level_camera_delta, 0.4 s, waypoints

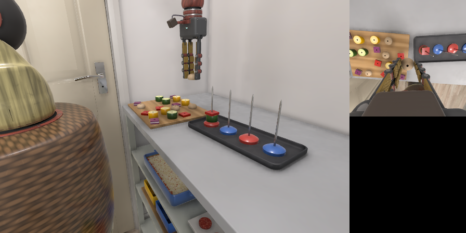R 63 95 734, 0 100 1, 54 1 -84, 39. Camera 279, -1 33 94, 100 3 0

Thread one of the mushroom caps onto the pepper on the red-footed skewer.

R561505435499500499499
